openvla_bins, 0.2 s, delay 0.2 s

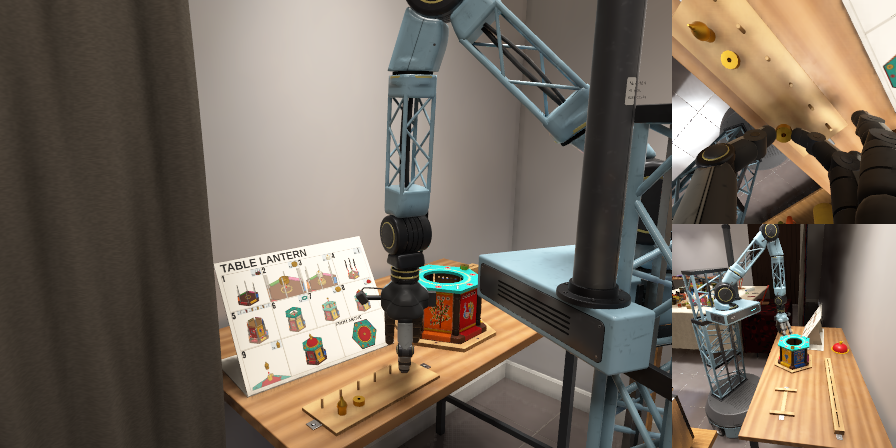R 148 289 1025, 2 98 21, 10 -21 97, 18, tips 0 -22 176, 30 96 176, 0 19 178, -30 103 173. Base. Camera 1377, -2 -98 -21

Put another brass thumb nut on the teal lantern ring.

130 91 136 127 102 123 6 128 128 128 128 128 128 128 128 128 128 128 128 128 128 128
